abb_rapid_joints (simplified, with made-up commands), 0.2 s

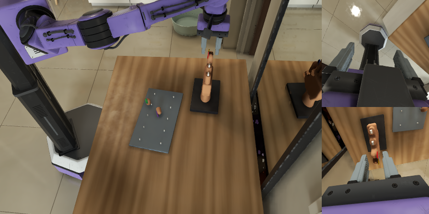R joints 128 51 47 58 79 113 85, 574 -490 1095, 0 0 -100, -84 55 0, 34. L joints 152 14 58 90 1 -104 88, 424 26 1209, 0 0 -100, 0 -100 0, 94. Torso joints 754. Base. Camera 179 -1066 1716, 19 56 -81, 91 -40 -6
T_ROB_R: MoveAbsJ [128.1,50.7,46.7,58.1,78.5,112.9,85.1], v10, fine, tool0;
T_ROB_R: g_MoveTo 33.8;
T_ROB_L: MoveAbsJ [151.6,14.4,58.1,90.1,1.3,-104.1,88.2], v10, fine, tool0;
T_ROB_L: g_MoveTo 94.0;
Set_torso [754.5];
Set_base [0.0,0.0,0.0];

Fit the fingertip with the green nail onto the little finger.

T_ROB_R: MoveAbsJ [138.5,58.2,43.7,72.4,74.1,116.1,82.0], v300, fine, tool0;
T_ROB_R: g_MoveTo 36.8;
T_ROB_L: MoveAbsJ [151.7,14.3,58.1,90.0,1.4,-104.2,88.3], v10, fine, tool0;
Set_base [0.2,0.0,0.0];
